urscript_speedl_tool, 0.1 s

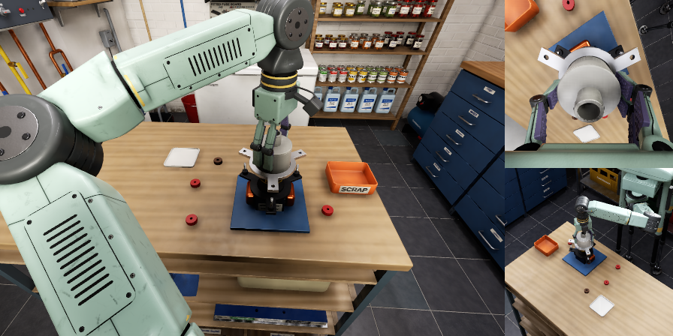R 47 301 412, 0 100 1, -55 1 -84, 79. Base. Camera 474, 0 65 76, 100 0 0

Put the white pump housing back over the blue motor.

speedl(in_tool([0.000, -0.001, 0.025, 0.00, 0.00, 0.00]), a=5)
rq_move(108)
set_base([0.000, 0.000, 0.00])
